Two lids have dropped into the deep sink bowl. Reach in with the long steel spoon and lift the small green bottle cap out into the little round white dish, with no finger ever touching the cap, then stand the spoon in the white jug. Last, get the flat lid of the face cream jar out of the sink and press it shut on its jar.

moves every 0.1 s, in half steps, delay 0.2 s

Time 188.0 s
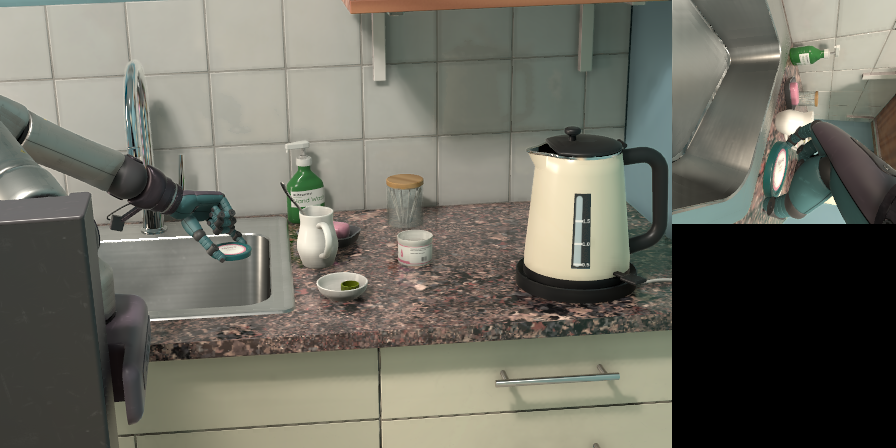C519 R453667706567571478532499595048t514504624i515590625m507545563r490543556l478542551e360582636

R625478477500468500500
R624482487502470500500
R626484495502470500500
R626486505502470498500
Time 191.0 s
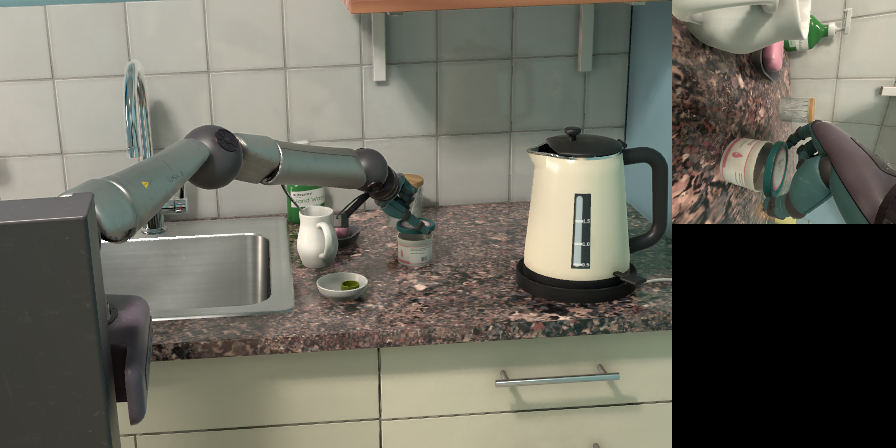C519 R535672744568569523469498595048t514504624i515590625m507545563r490543556l478542551e449610647

hold
hold
R500506496
R500514496
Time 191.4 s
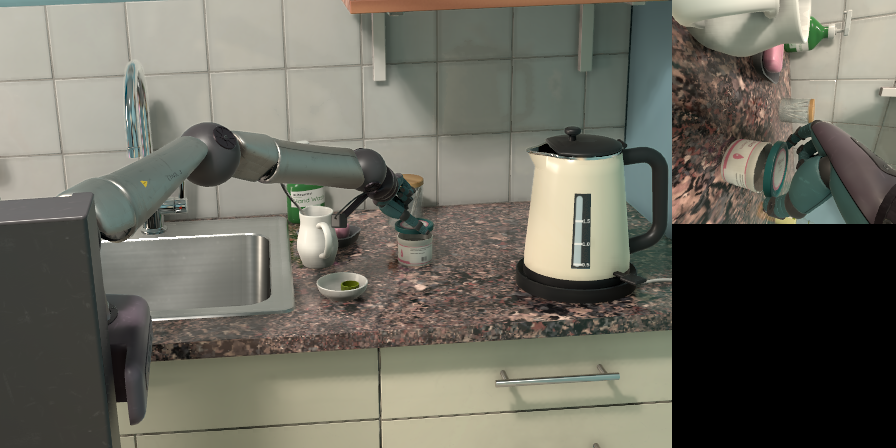C519 R534672744568569523469498595048t514504624i515590625m507545563r490543556l478542551e448609648

R500518496
R498516496
R498516496
R498512498
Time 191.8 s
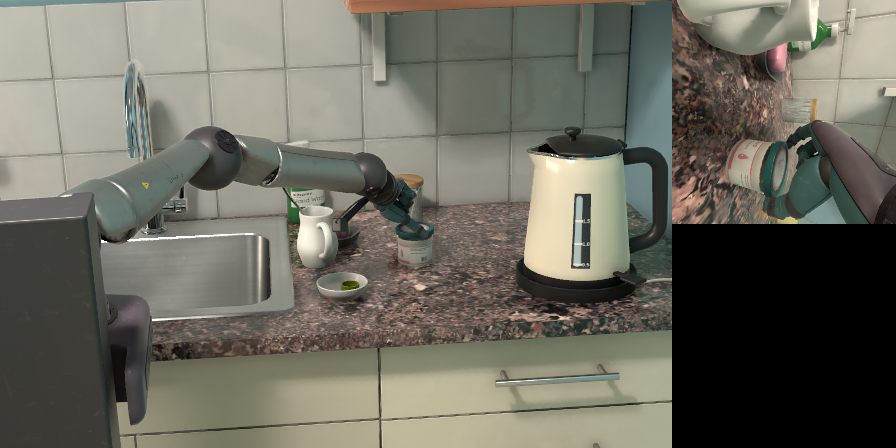C519 R535675744568569523469498595048t514504624i515590625m507545563r490543556l478542551e449611647

R498508498
hold
hold
hold
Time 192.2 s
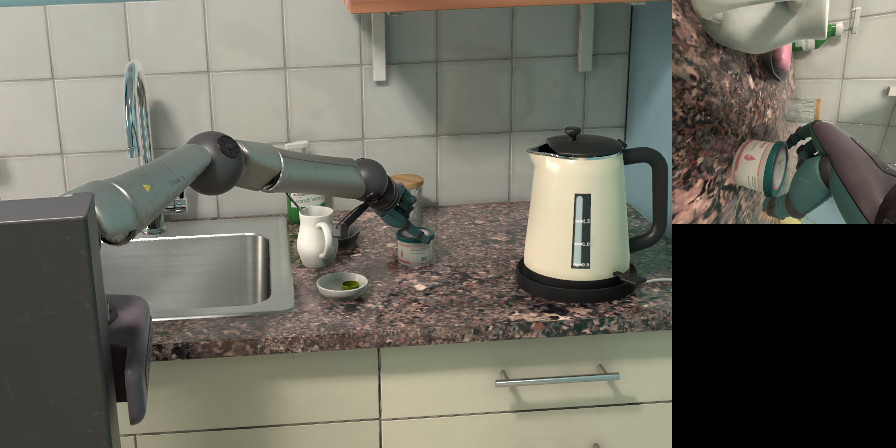C519 R535677744568569523469498595048t514504624i515590625m507545563r490543556l478542551e450613647

Rt502516500i501483500
Rt500505500i500494500
Rt500499500i500501500
R498498496t500497500i500503500
Rt500496500i500505500
Rt501490500i500511500m500499505r500500503l501498504
Rt501492500i500509500m500499506r500499503l500499503
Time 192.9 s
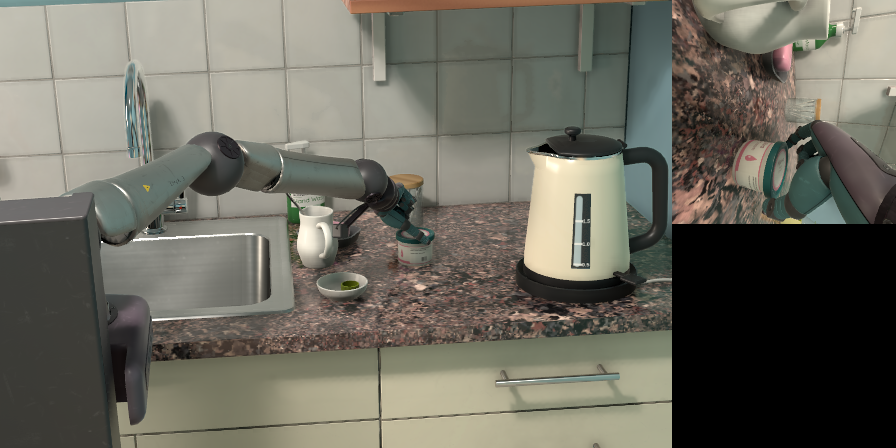C519 R535677744568569523469498595053t514501624i515592625m507545563r490543556l478542551e450613647

Rt501496500i500504500m500500506r500498507l501498506
Rm500500506r500499503l500499503
Rm500499505l500500503
R496494498r500500502l500500502
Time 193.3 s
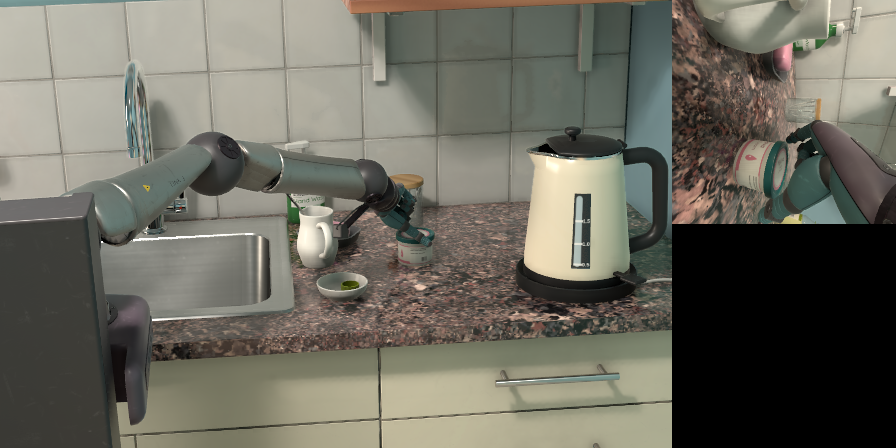C519 R535677744568569523469498595065t515492624i515602625m507544569r490541561l478540556e450613647

R496480496
R498466496m500500501
R498456496r500500502l501500501
R498458496r500500502l501500501
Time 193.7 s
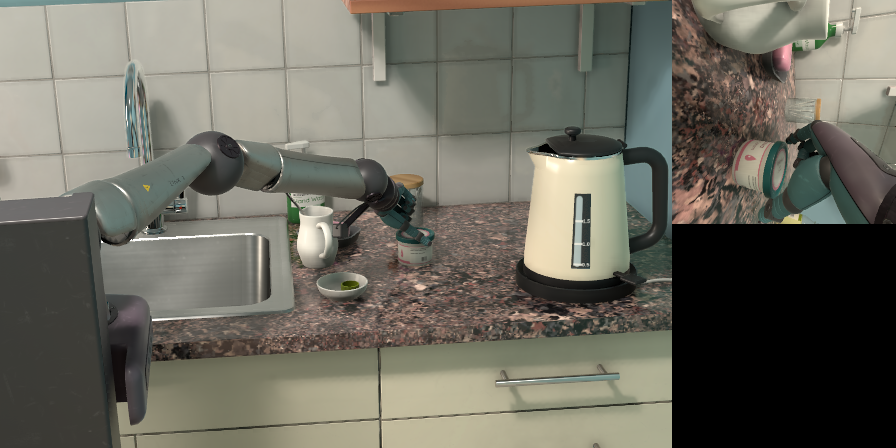C519 R534675744568569523469498595064t515493624i515601625m507543573r490541563l478539558e449611647

R498470496
hold
Rr500499501
hold
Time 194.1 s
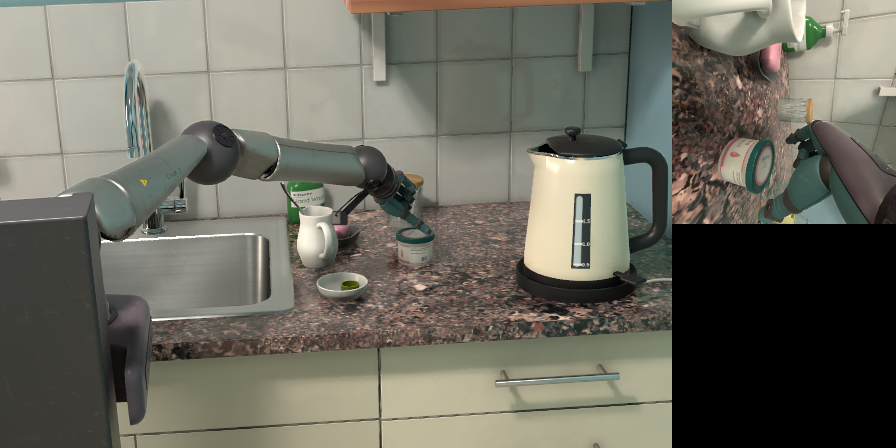C519 R535670744568569523469498595064t515493624i515601625m507543574r490541565l479539559e448608647

hold
Rt505503501i500503499m500500501
Rt533523500i502511496m499499515r500500505l500500501
Rt556551488i506528486m497528545r499510535l500499513
Rt552576468i509535479m497581544r494552554l492521540
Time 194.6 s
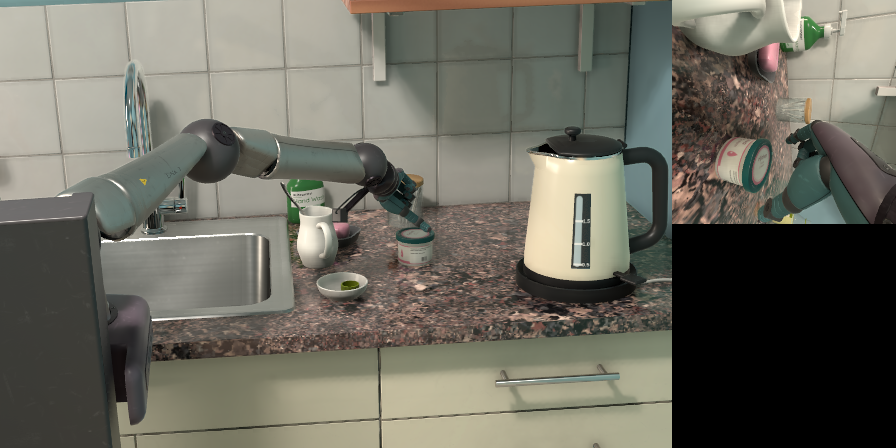C519 R535669744568569523469498595059t525498626i515603625m506542578r490540567l479539559e448608647

Rt517585452i509531477m499602514r493596530l483564538
Rt487563462m501577486r494588500l478581511
Rt480534479i503507493m501533482r498550482l487561487
Rt491510494i500499501m500507494r500513491l497520488
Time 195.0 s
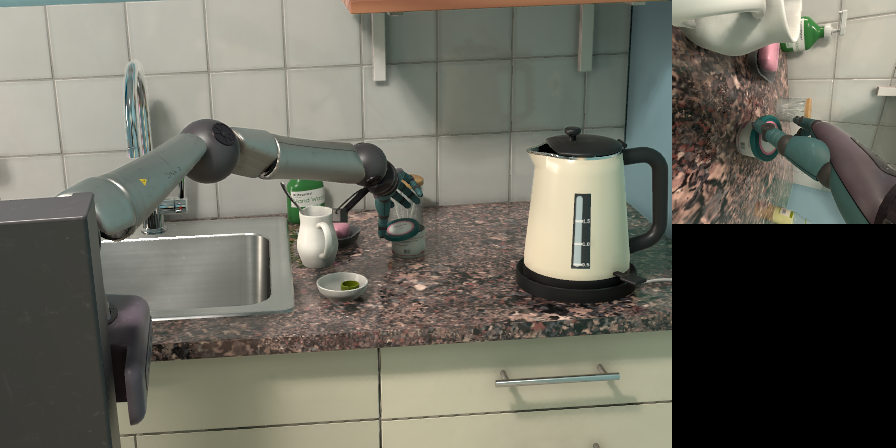C519 R535669744568569523469498595034t571590582i525639602m504640614r483625614l462596604e448608648

Rt496495505i494478517m499480512r501494504l501503497
Rt492480512i491445528m499432515r502453516l503480511
Rt482466512i492421521m501404482r505413495l511441508
Rt470457501i497432506m503423455r506416458l516424479
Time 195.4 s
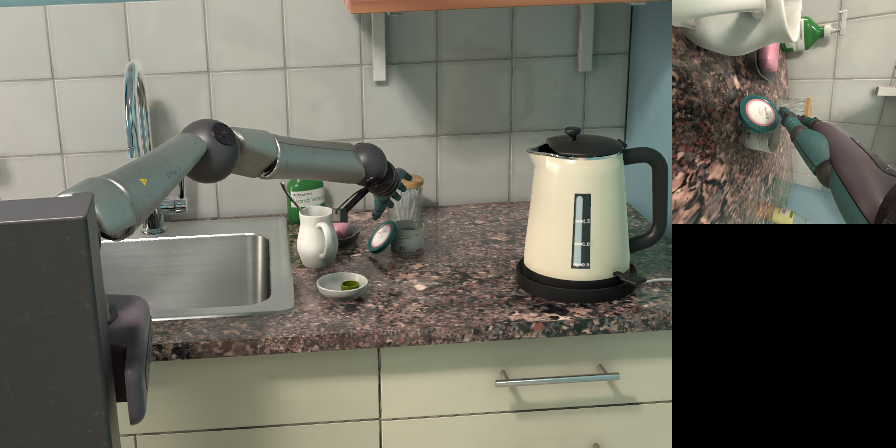C519 R535669744568569523469498595010t557594583i520618619m503620622r484623614l460614594e448608647

Rt471463493i501460497m502465455r506452451l513445459
Rt481477494i501488497r502488469l509480462
Rt492490496i500499500m500499493
Rt493493498m500500497r500500494
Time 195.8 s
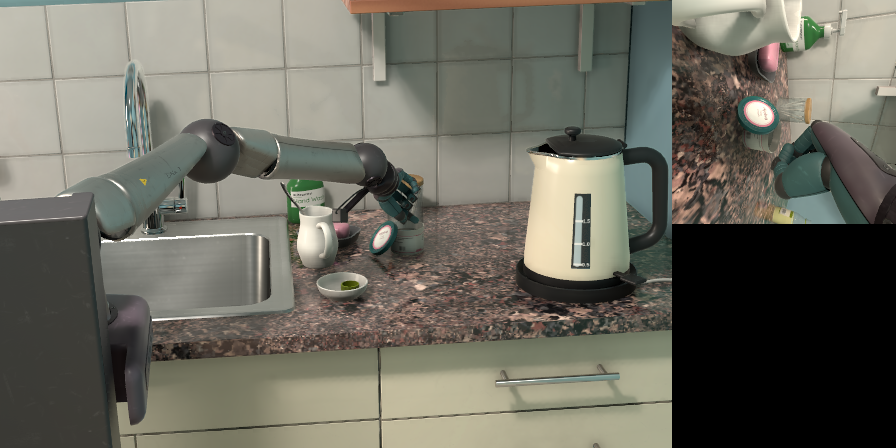C519 R535669744568569523469498595000t531552585i518542622m506544577r490540572l477539565e448608647

R498498498502502502500t494495497i498508501
R498498498508508510500t493493499
R500496496516516518500t494494498i498511502
R500496494521524526500t496496497i499505501
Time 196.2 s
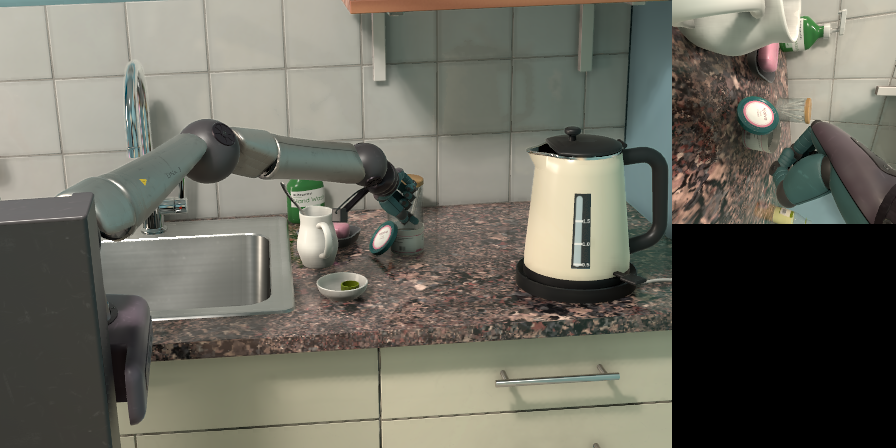C519 R535669744567570523471497596000t526547584i518546623m506544574r490540566l478539560e448608647

R500496494525530531500t497498497i499501501
R500498494527532533500
R500496496529532533500t499500499
R500496494529532533500
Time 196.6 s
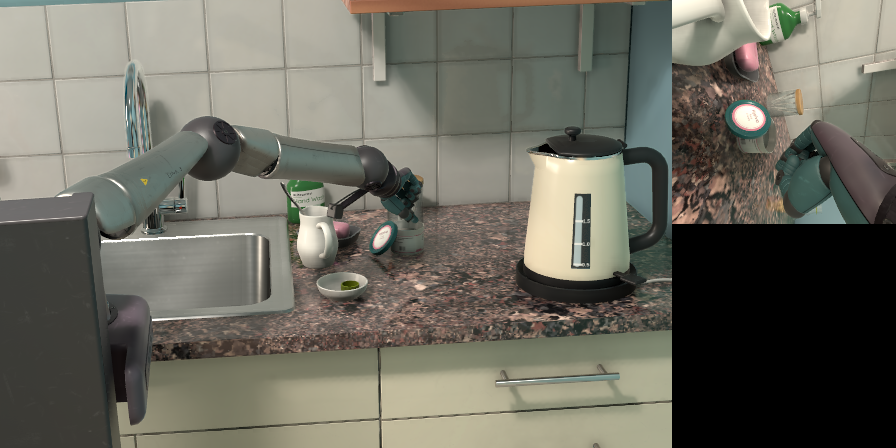C519 R535670743559578523488480597000t522543581i517550624m506544574r490540566l478539560e448606647

R500496494529532533500
R500498492529530535500i500499500
R500500494527530533500
R500500494525528531500
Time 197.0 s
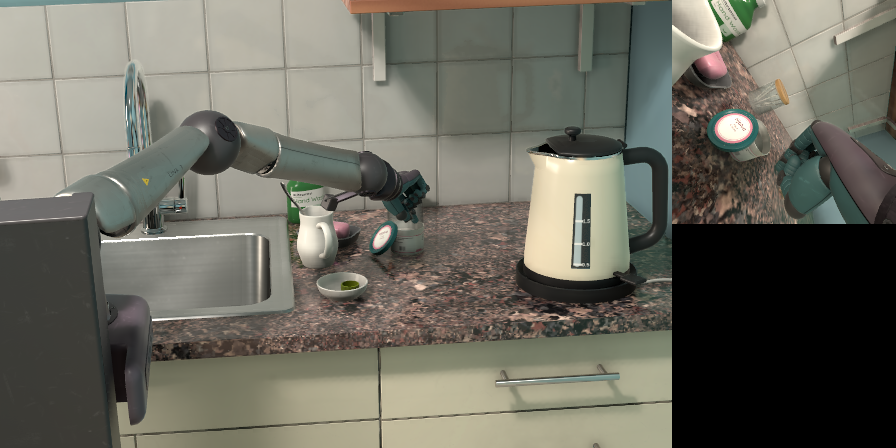C519 R535670743547584527511463592000t521543581i517549624m506544574r490540566l478539560e449604646

R498504496520522524500t500501499i500501501
R498510494514514516500i500500501
R498518494508508508500i500499500
R498526496
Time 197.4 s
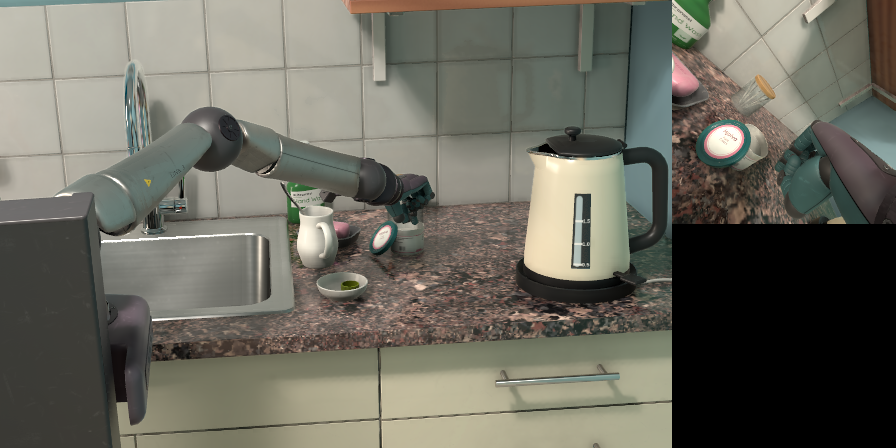C519 R535671743538587532530456584000t521544580i517550625m506544574r490540566l478539560e450603646

R498528498
R498526498i500499500
R498524496
R498520496
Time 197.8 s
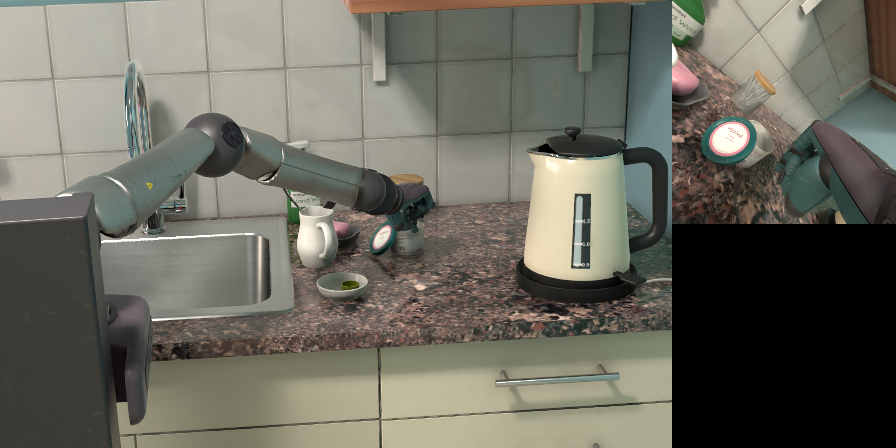C519 R535676743537587533532455583000t521544580i517548625m506544574r490540566l478539560e451606646

R498516496
hold
R498502498
Ri500501500
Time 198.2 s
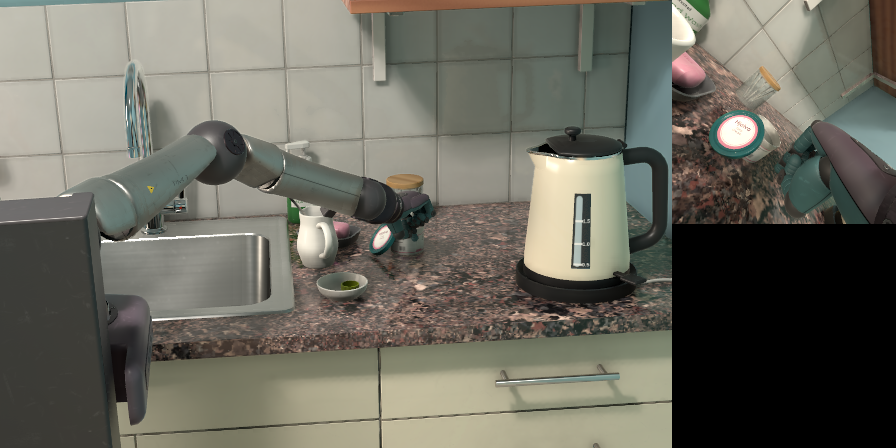C519 R535679743537587533532455583000t521544580i517547624m506544574r490540566l478539560e451609646

hold
Ri500501500
R498494496
R496476496i500502501
R496456496500500502500
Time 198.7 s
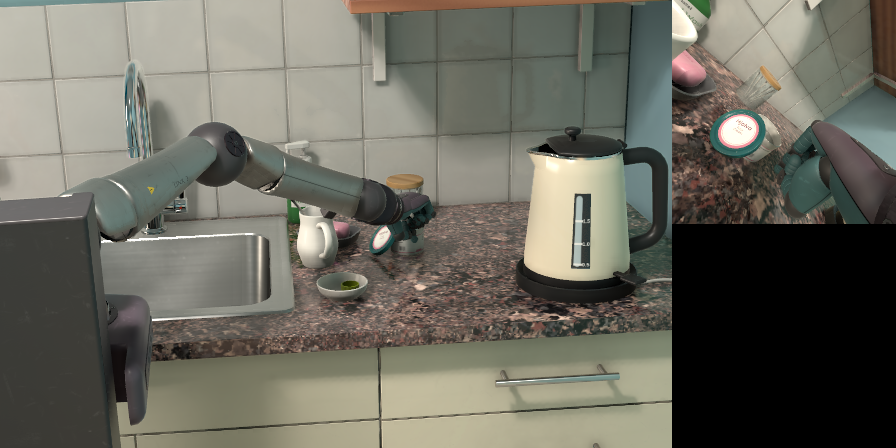C519 R535679743538587533532455583000t521544580i518546624m506544574r490540566l478539560e451609646

R492446498498502506500
R488452496494506514500
R484466494492508522500
R480480494487512528500
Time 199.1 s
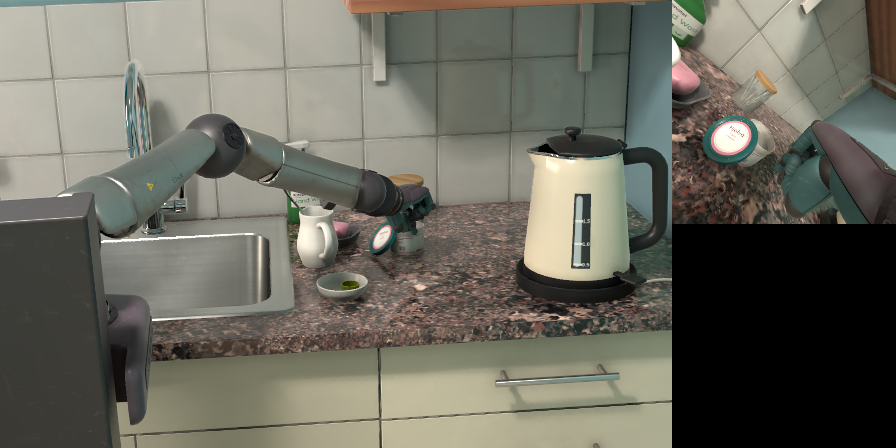C519 R534673743536588532533456583000t521544580i518548625m506544574r490540566l478539560e450603646

R476490494487514532500
R476494494485516534500
R478496492487514530500
R482496492490512524500
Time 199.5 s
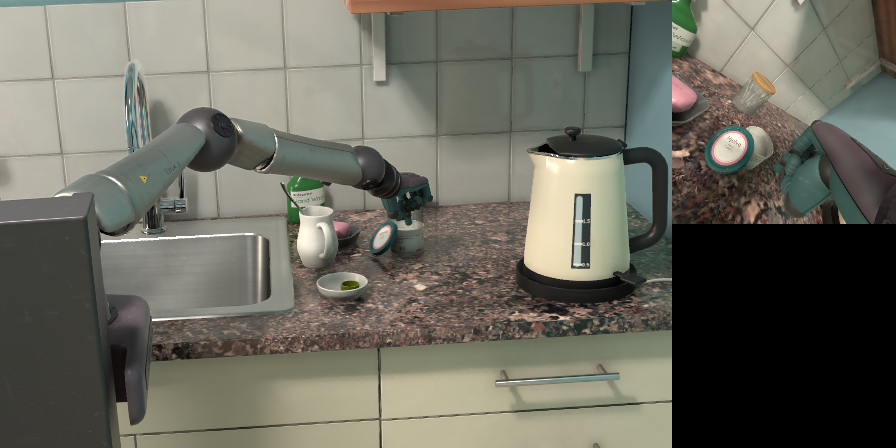C519 R531670742523594524544467584000t521544580i518548625m506544574r490540566l478539560e446605648

R488498494494508516500
hold
hold
hold
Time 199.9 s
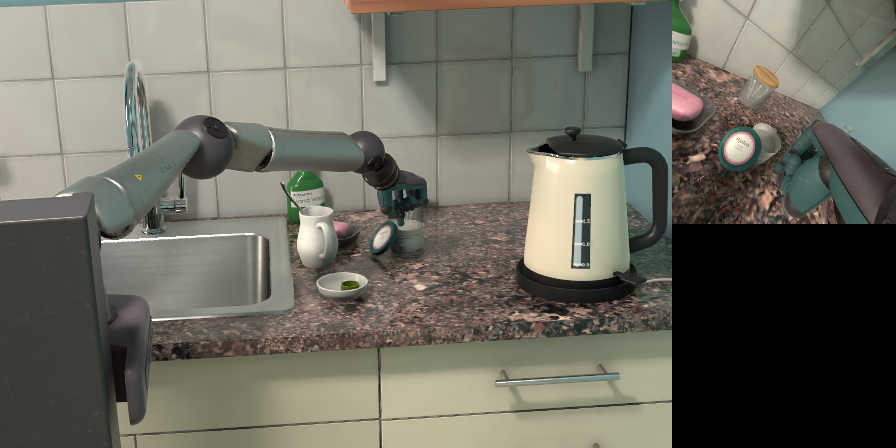C519 R528670741512598518553479582000t521544580i518548625m506544574r490540566l478539560e446607648

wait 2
Rt504504503i498511503m500500503
Rt517518508i498542503m499506525r500500513l500500503
Rt528532507i502572491m498543550r497517542l498503522
Rt530541499i509577475m498596532r494565551l489534543
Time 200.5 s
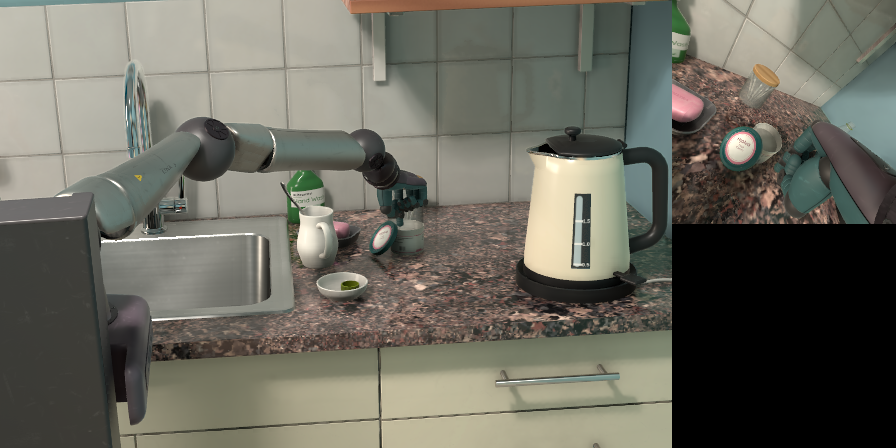C519 R528670741511598518553479582000t524546582i517554626m506543577r490540566l478539560e446607648

Rt519542487i510556470m500601500r493596522l482574528
Rt507531483i508527479r495587488l484578501
Rt500514488m501515491r499538484l491546486
Rt498503497i502503497m500497503r500510492l499513491
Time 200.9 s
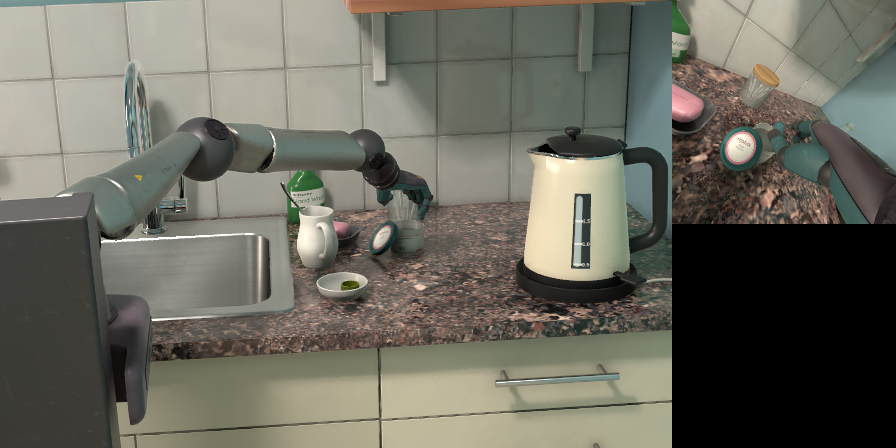C519 R528670741511598518553479582029t560594582i524635606m504641613r483617617l464590604e446607648

Rt499492509i502492507m500461520r501482512l500500501
Rt492486516i503484513m500411504r504436515l504467515
Rt482481517i502473518m501401460r507403482l514428499
Rt476484511i501480512m501435442r506421448l517425466
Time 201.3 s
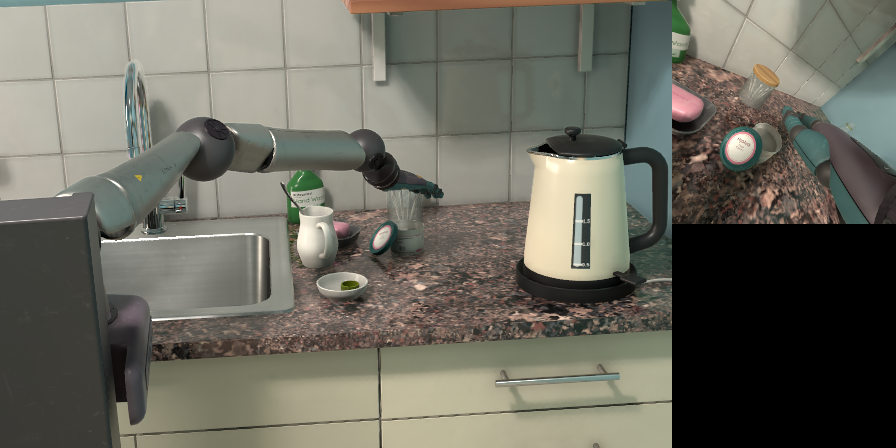C519 R528670741511598518553479582017t557598580i528636605m504625622r483628611l460616592e446607648

Rt484490505i500487507r504465442l507455454
Rt492495501i500494503r501496468l505489468
Rt498497502m500500493l504501490
R498498496t500498500m500501495r500500497l501501495
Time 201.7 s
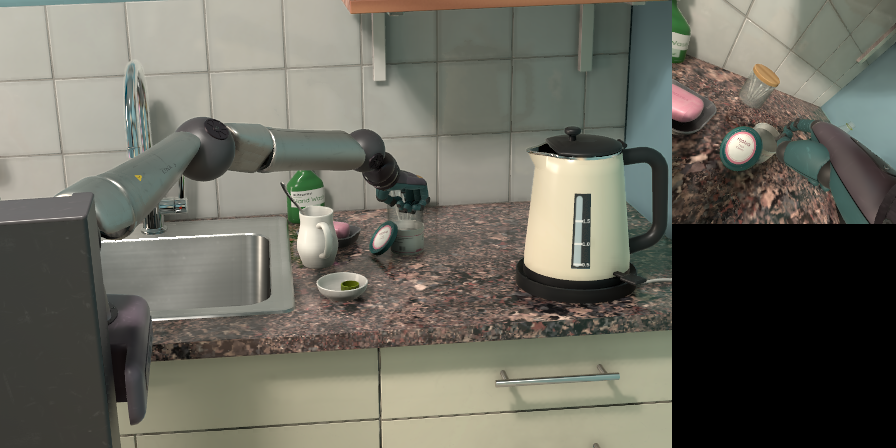C519 R528670741511598518553479582000t533580594i529612620m505539570r490537564l476536563e446607648

R498512496l501501496
R496528496r500500499l500501497
R496544496
R496550496
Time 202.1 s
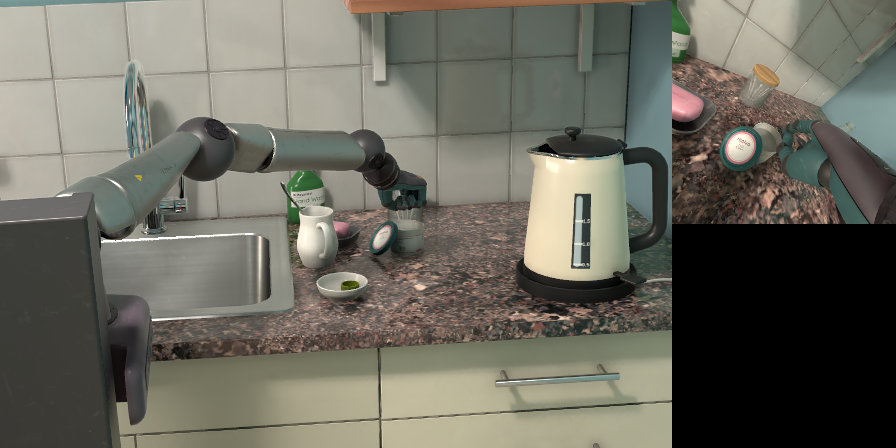C519 R528671741511598518553479582000t533578594i529610622m505540564r490537559l478537555e447608648

R498548494500500500500
R498544492
R500526488498500502500
R502512482496500504500
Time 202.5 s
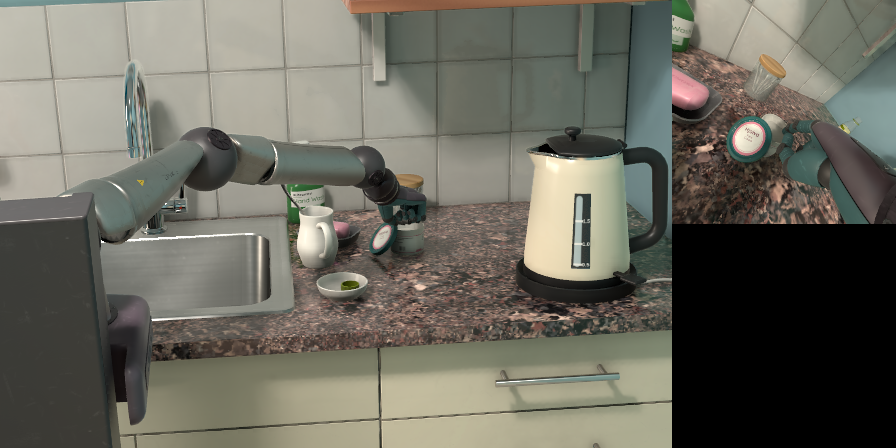C519 R528680741511598517553479582000t533578594i529610622m505540564r490537559l478538555e447613648

R504498476494500504500
R507494472494500504500
R507492472494500504500
R507494474494500504500
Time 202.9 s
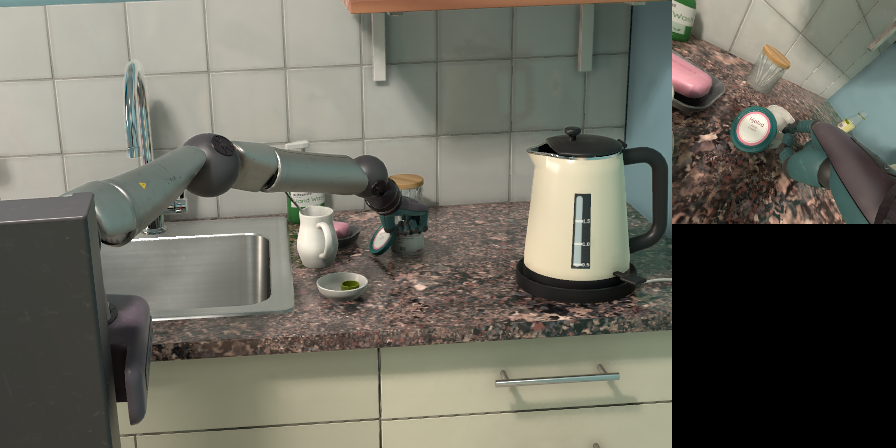C519 R528682738509598515554482583000t533578594i529610622m505540564r490537559l478538555e448613648

R504494480
hold
R500496492
hold
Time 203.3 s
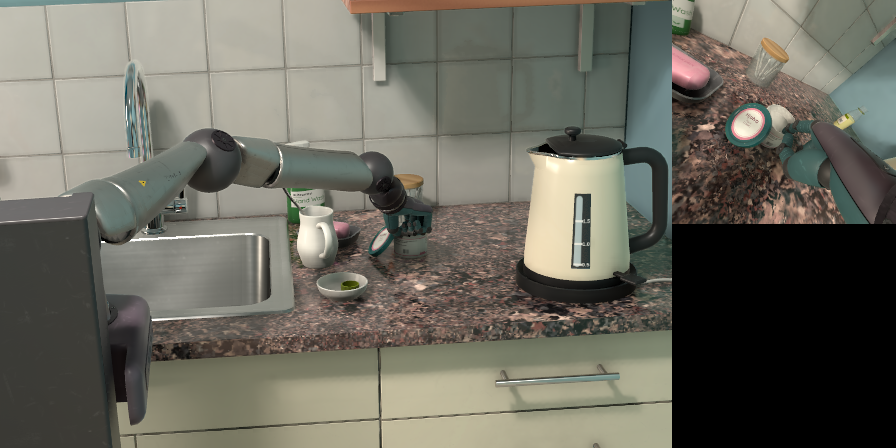C519 R530681734507599512554486583000t533578594i529610622m505540564r490537559l478538555e449611648

hold
hold
hold
R500496488
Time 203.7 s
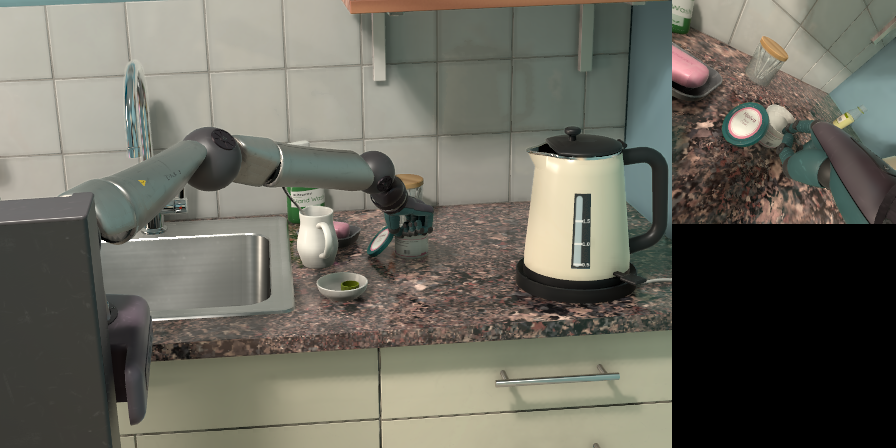C519 R530681734507599512554486583000t533578594i529610622m505540564r490537559l478538555e449611648

R502496478
R505496470500502500500
R505498468e498472498
R505496468498502502500
R503498466
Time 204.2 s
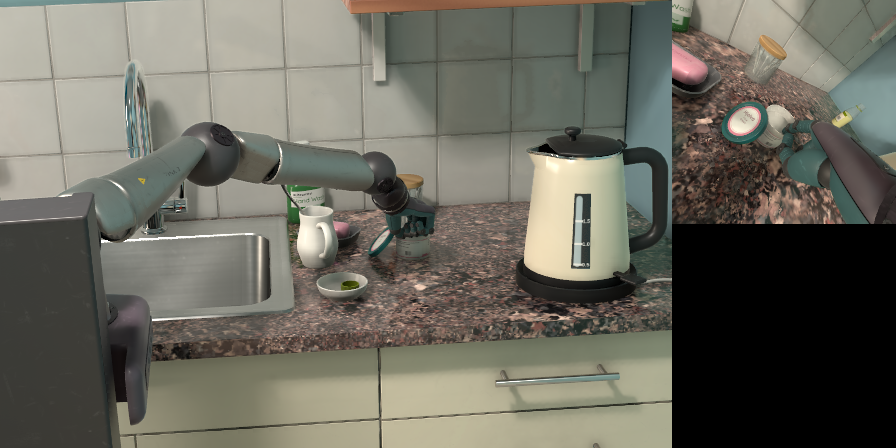C519 R531681731507599512555486583000t533578594i529610622m505540564r490537559l478538555e448607648

R505498466
R505496466498502500500
R505496466
R505496468
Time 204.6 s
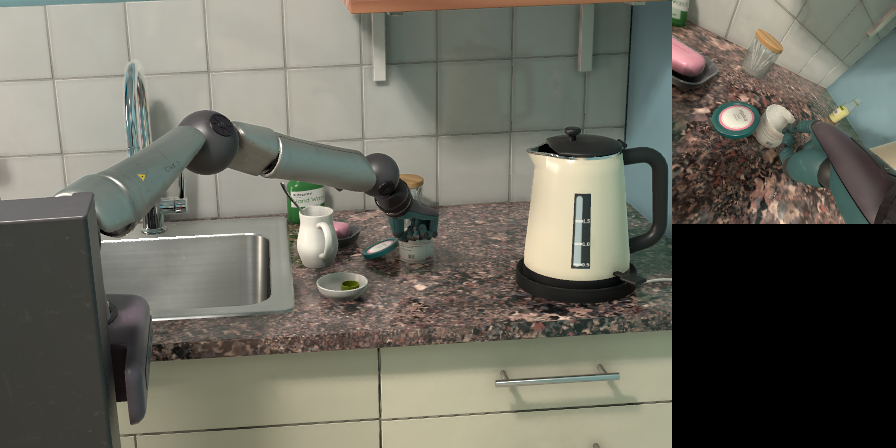C519 R532681726507599511555487582000t533578594i529610622m505540564r490537559l478538555e448603647

R505496468
R505498466498502502500
R505496466
R503498466
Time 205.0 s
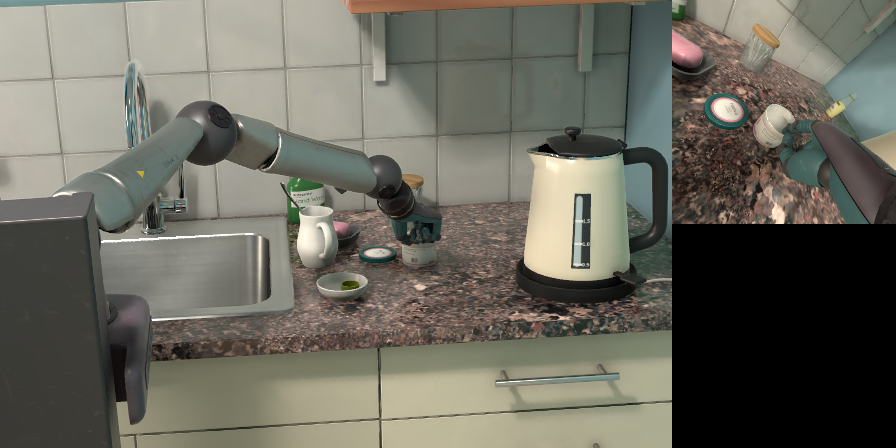C519 R533681721507599510556488582000t533578594i529610622m505540564r490537559l478538555e448599646

R505498468
R505496470500502500500
R502496478
hold
